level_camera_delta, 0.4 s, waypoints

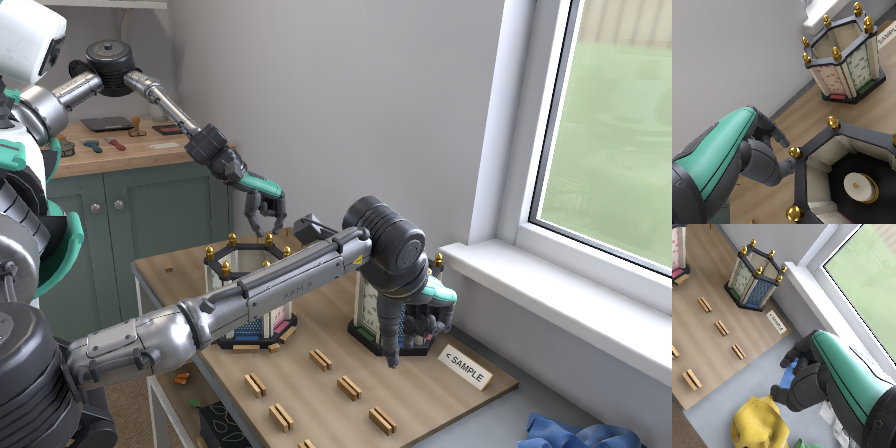R 99 393 554, 1 100 -1, 54 0 84, 16, tips 15 25 124, 15 69 125, 7 43 74, -10 40 66, -21 39 60. L -123 437 1013, 5 100 4, -88 7 -46, 9, tips 14 -30 123, 16 -62 125, 7 -45 64, -10 -43 56, -22 -42 51. Base. Camera 637, 2 38 92, 100 -4 0

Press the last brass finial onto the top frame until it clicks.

R500500500500500500499t500500500i500500500m500500500r500500499l500500500 L463478556499511501506t500505501i499494500m500501508r500502509l501503506 B500500500
